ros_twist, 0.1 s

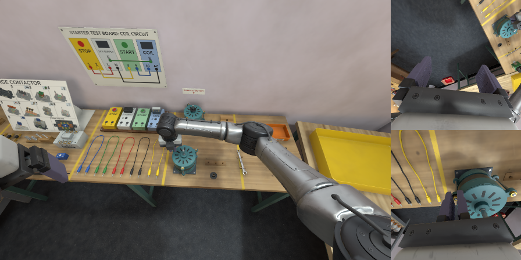R 572 -176 121, 0 0 -100, -56 -83 0, 10. L 447 143 493, 0 0 -100, 0 -100 0, 94. Base. Camera 218 -44 763, 47 -35 -81, -60 -80 0

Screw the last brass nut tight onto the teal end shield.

right_twist: {linear: {x: 0.000, y: 0.000, z: 0.000}, angular: {x: -0.01, y: 0.01, z: -2.10}}
right_gripper: {position: 0.000}
left_twist: {linear: {x: 0.000, y: 0.000, z: 0.000}, angular: {x: 0.00, y: 0.00, z: 0.00}}
left_gripper: {position: 0.094}
cmd_vel: {linear: {x: 0.000, y: 0.000}, angular: {z: 0.00}}
